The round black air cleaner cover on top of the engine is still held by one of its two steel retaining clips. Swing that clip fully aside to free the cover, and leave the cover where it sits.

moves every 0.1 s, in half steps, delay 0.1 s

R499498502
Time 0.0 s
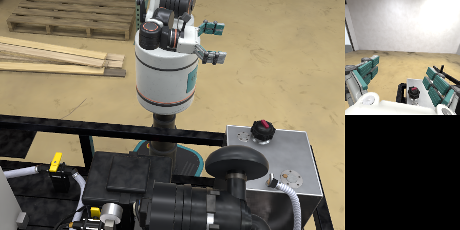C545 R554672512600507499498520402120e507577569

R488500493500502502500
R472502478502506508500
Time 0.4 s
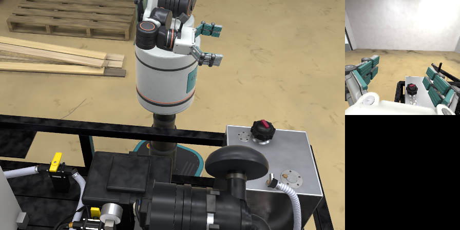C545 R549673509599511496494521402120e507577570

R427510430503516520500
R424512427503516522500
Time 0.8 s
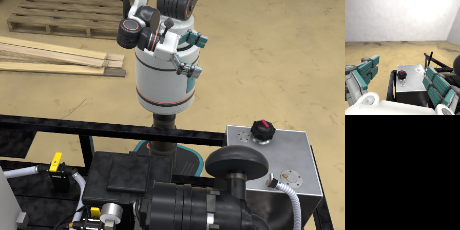C545 R533675493596526487481522404120e505577571

R426514426502516522500
R426514426502516522460
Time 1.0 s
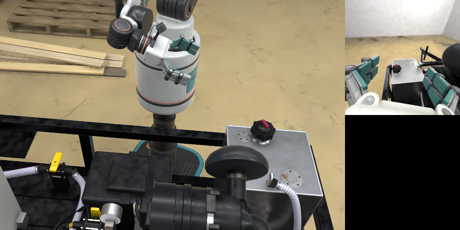C545 R525677485592534482474522406120e503577569

R428516427503518522460
R429518425503518522460
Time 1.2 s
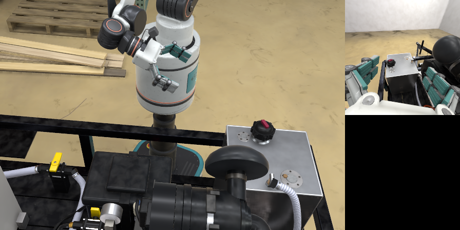C545 R516679477588541477467520408119e501578568

R431518425502516524460
R430518421502516524467
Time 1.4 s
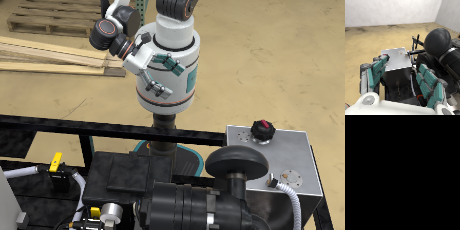C545 R508681469583548473460519411081e499579565

R432520420503516522500
R434522420503518522500
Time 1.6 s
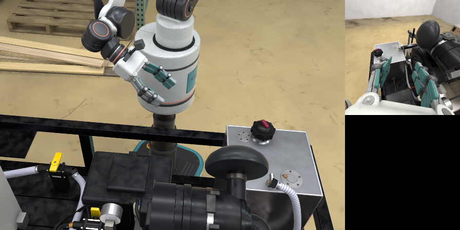C545 R501684460577556469453517413060e498580562

R438526419502518522500
R442528418502516522500
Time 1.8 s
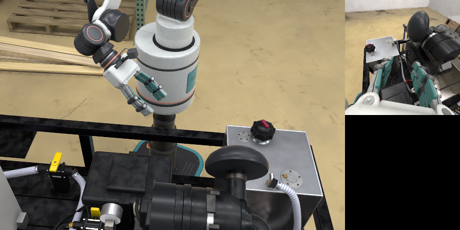C545 R493687451570562465447514417060e496582558

R447530414502516524500
R455534412504518524500
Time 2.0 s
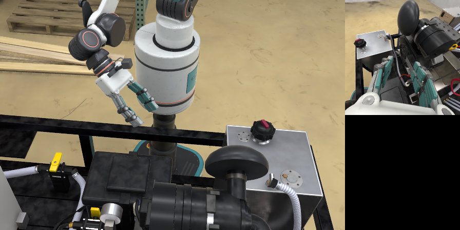C545 R487690441563568463441510420060e494584554

R467538418503516522500
R478542421501514520500
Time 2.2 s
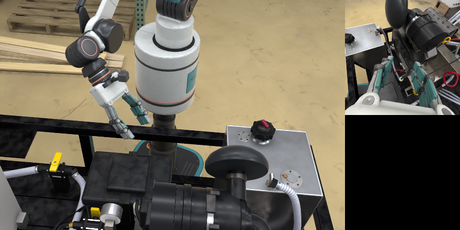C545 R482694432555574461436507424060e492587549

R492536436500512516500
R504526458499510513500
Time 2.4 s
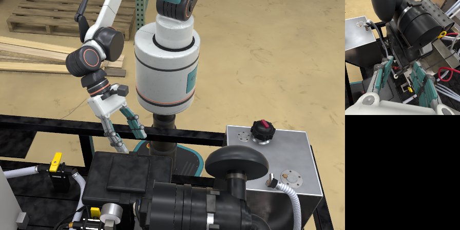C545 R480699423548578459432503427060e491590543

R507514480
hold
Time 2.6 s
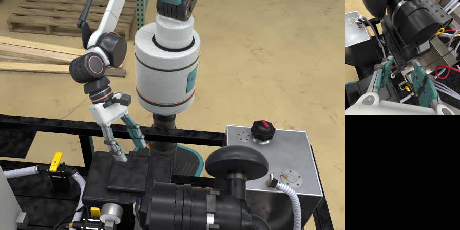C545 R480702419544579458430501429060e492591540

hold
hold
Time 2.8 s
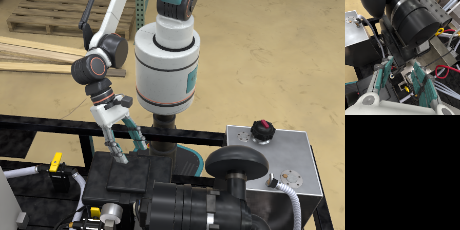C545 R480702419543579457430500429060e492592539

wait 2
R501496504
hold
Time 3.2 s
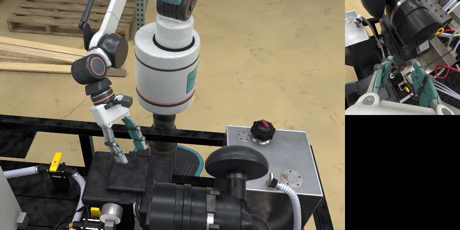C545 R480702419543579457430500429060e492592539

hold
hold
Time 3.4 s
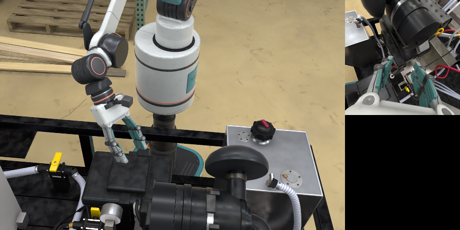C545 R480702419543579457430500429060e492592539

R507504496500500500482
R515512488
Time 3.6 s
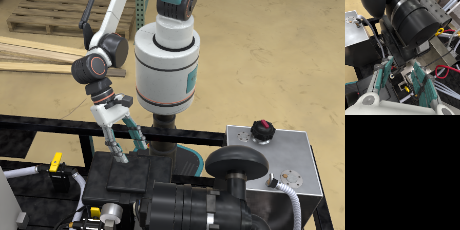C545 R481702419543579457430500429060e492592539

R524522480
R530528472
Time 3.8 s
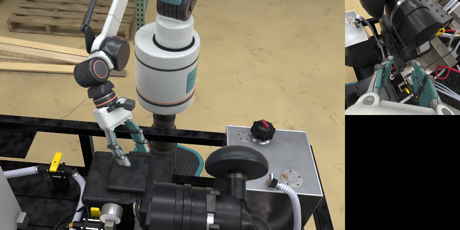C545 R483704417543579457430500429052e492593538

R531530469
R532530471
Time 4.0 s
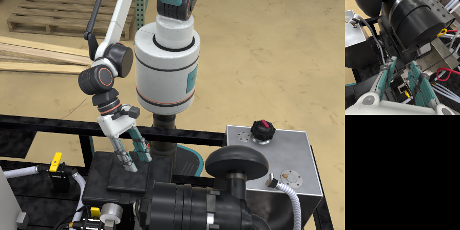C545 R486708413543579457430500429042e493595534

R530528474
R530526474
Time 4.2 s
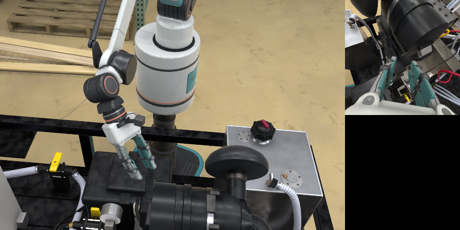C545 R490712410543579457430500429042e493597531

R527522477
R520518482
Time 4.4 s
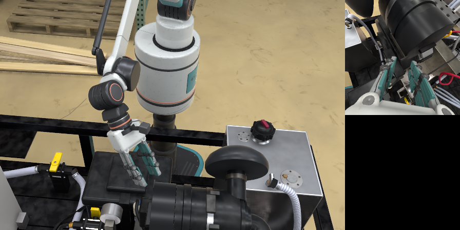C545 R493715406543579457430500429042e494600527

R514510490
R509504496
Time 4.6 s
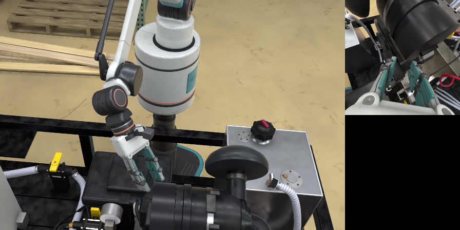C545 R495717404543579457430500429042e495602525

R504500499
hold
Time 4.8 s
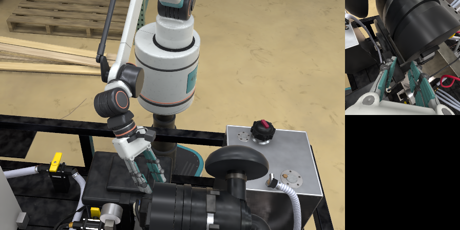C545 R496718404543579457430500429042e495602524

hold
R497496503500498500460
R499496502500498500460
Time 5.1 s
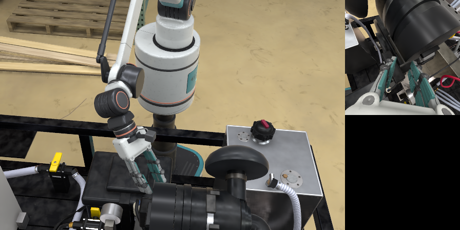C545 R496718403543579457430500429042e495603524

R499496502500500500460
R499496504500500500467
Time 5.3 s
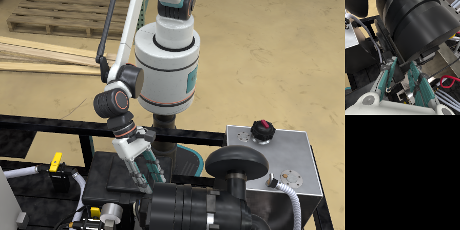C545 R496718403544580458430500428033e495603524

hold
hold
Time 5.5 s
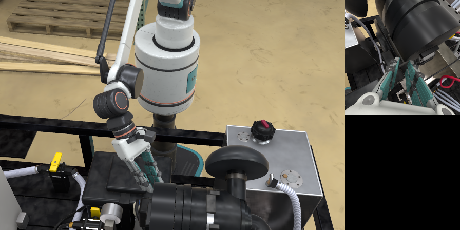C545 R496718403543579458430500428024e495603524

R502496508
R503496512
R504496517
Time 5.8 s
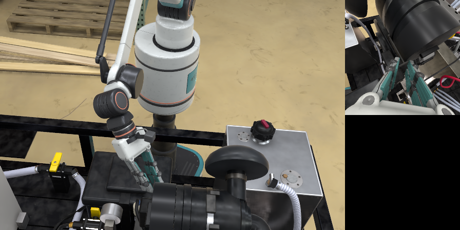C545 R496718403543579458430500428024e495603524

R508496525
R511496534
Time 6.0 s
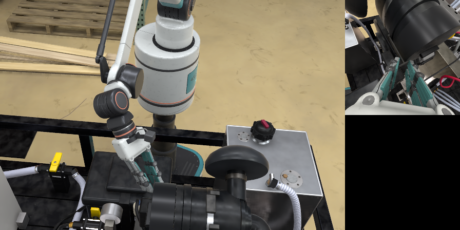C545 R496718403543579457430500429024e495602524

R513496544
R519496551
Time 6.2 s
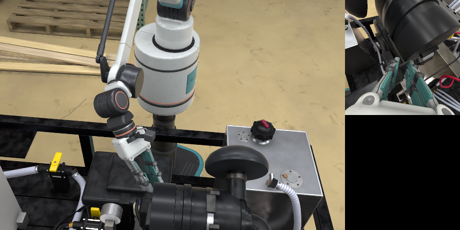C545 R496718404543579456429499430024e495601525

R520496547
R523496544
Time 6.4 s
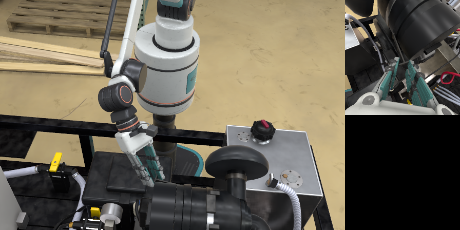C545 R497718409541579455427499432027e496599528

R528496545
R532496544502490500504
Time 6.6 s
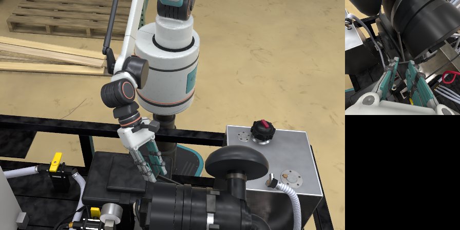C545 R498718413541579455427499432029e497597530

R533496541
R531496533
